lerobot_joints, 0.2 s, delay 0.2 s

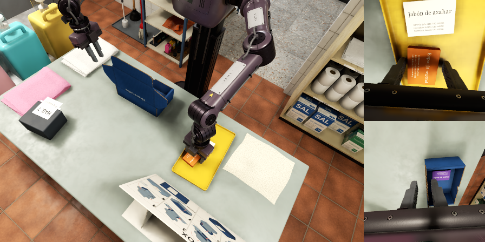R joints 121 32 -126 81 -64 41 -133, 568 -171 1076, -5 27 -96, -100 -6 3, 24. L joints 92 32 -122 50 -66 20 105, 612 356 882, 0 0 -100, 12 99 0, 66. Torso joints 769. Base. Camera 998 454 1749, -48 -23 -85, -55 83 9
{"right_j1.pos": 120.8, "right_j2.pos": 32.2, "right_j3.pos": -125.9, "right_j4.pos": 80.9, "right_j5.pos": -64.0, "right_j6.pos": 40.7, "right_j7.pos": -132.6, "right_grip.pos": 22, "left_j1.pos": 91.6, "left_j2.pos": 32.4, "left_j3.pos": -122.0, "left_j4.pos": 50.0, "left_j5.pos": -65.7, "left_j6.pos": 20.4, "left_j7.pos": 104.7, "left_grip.pos": 60, "t1.pos": 769.3, "forward.pos": 0.0, "left.pos": 0.0, "turn_left.pos": 0.0}

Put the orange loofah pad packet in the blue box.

{"right_j1.pos": 120.8, "right_j2.pos": 32.2, "right_j3.pos": -125.9, "right_j4.pos": 80.9, "right_j5.pos": -64.1, "right_j6.pos": 40.7, "right_j7.pos": -132.6, "right_grip.pos": 22, "left_j1.pos": 91.1, "left_j2.pos": 32.2, "left_j3.pos": -122.0, "left_j4.pos": 49.7, "left_j5.pos": -65.4, "left_j6.pos": 20.4, "left_j7.pos": 104.6, "left_grip.pos": 57, "t1.pos": 769.2, "forward.pos": 0.0, "left.pos": -0.1, "turn_left.pos": 0.0}
